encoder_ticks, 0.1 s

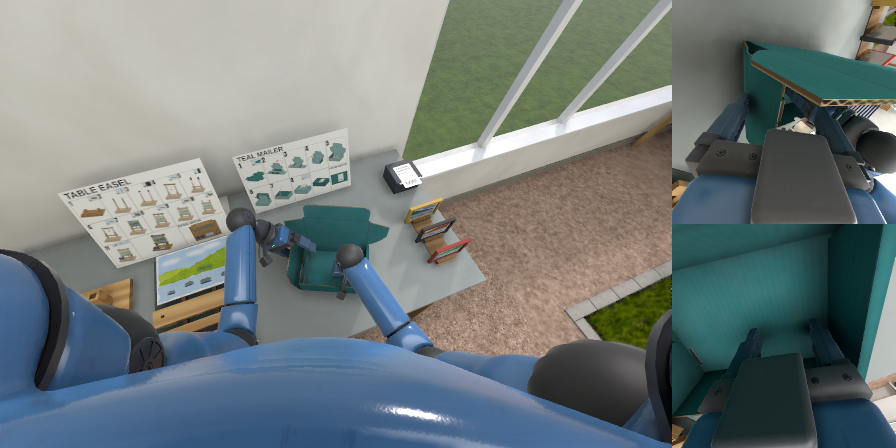R joints -35 0 89 -3 -84 35, 394 -14 16, 10 0 -99, 0 -100 0, 70. L joints 11 0 100 40 -105 -2, 431 142 126, 0 -63 -78, 0 -78 63, 94. Torso joints 778. Base. Camera 95 4 887, 50 3 -86, 7 -100 0
1655,2050,3061,2010,1088,2445,70,2170,2050,3186,2498,858,2031,94,778,0,0,2048

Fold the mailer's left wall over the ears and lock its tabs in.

1656,2049,3048,2013,1105,2443,70,2091,2043,3217,2468,890,2098,94,777,0,0,2048
